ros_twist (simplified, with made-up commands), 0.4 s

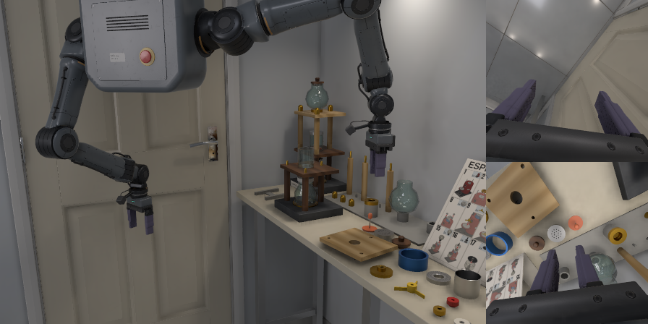R 289 -617 1004, 0 0 -100, 88 47 0, 29. L 199 214 746, 0 0 -100, 34 94 0, 94. Base. Camera -1134 -755 1357, 90 37 -22, 38 -93 -2

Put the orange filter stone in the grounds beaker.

right_twist: {linear: {x: 0.036, y: 0.020, z: -0.100}, angular: {x: 0.02, y: 0.00, z: -0.70}}
right_gripper: {position: 0.029}
left_twist: {linear: {x: 0.000, y: 0.000, z: 0.000}, angular: {x: 0.00, y: 0.00, z: 0.00}}
left_gripper: {position: 0.094}
cmd_vel: {linear: {x: 0.000, y: 0.000}, angular: {z: 0.000}}
